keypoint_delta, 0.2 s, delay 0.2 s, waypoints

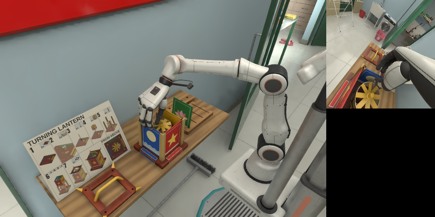R -28 718 818, -6 100 -4, -70 -7 -71, 28, tips 21 42 177, 34 91 178, 9 91 178, -14 57 94, -30 56 84. Base. Camera 948, 2 61 79, 100 -3 0

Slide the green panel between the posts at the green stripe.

R547478563497500498504501503t500501500i500500500m500500500r500500500l500500499 B500499500
